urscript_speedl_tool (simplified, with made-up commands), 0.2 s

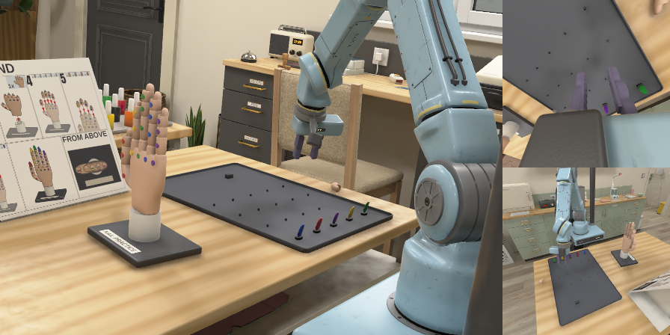R 138 353 1418, -9 96 26, 95 0 32, 29. Base. Camera 466, 3 27 96, 100 -10 0

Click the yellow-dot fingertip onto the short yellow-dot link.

speedl(in_tool([0.087, 0.219, 0.159, -0.01, 0.16, -0.01]), a=5)
rq_move(153)
set_base([0.000, 0.000, 0.00])
